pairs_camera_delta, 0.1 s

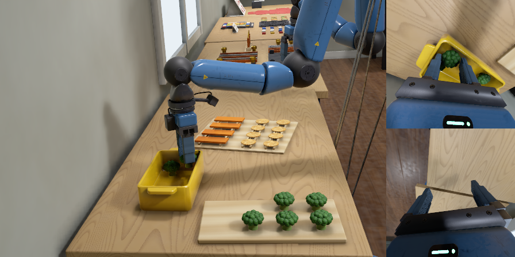R 396 -277 1912, 0 91 42, -94 14 -30, 94. L -17 69 1301, 8 94 33, 28 30 -91, 45. Base. Camera 568, -7 -94 -33

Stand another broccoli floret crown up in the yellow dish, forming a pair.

R: position x=+0 y=+0 z=+0 | L: position x=+1 y=+15 z=+5 rotation rx=+0.0 ry=-0.1 rz=+0.2 grip=-2
